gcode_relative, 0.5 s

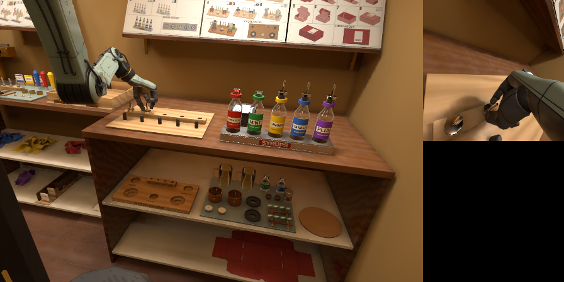R 514 339 63, 5 -1 -100, 97 -24 5, 9, tips 19 36 149, 21 76 150, 8 52 90, -13 48 80. Base. Camera -76 -617 439, 66 60 -45, 69 -72 4

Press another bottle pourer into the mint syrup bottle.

G91 G1 X0.0 Y0.0 Z0.0 A0.0 B0.0 C0.0 S0.0
M100 (thumb) 0.1 10.8 -1.0
M100 (index) -0.2 -8.1 0.1
